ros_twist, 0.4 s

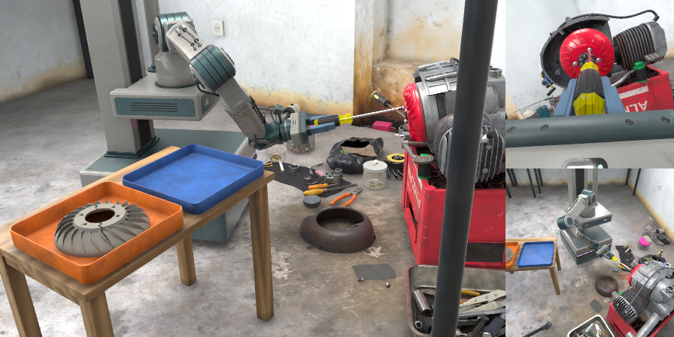R 558 -55 392, 97 13 18, 18 -95 -27, 31. Base. Camera 747 -1588 952, -25 87 -42, 97 25 -6

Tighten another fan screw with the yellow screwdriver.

twist: {linear: {x: -0.002, y: 0.003, z: 0.006}, angular: {x: 1.94, y: 0.26, z: 0.36}}
gripper: {position: 0.021}
cmd_vel: {linear: {x: 0.000, y: 0.000}, angular: {z: 0.000}}
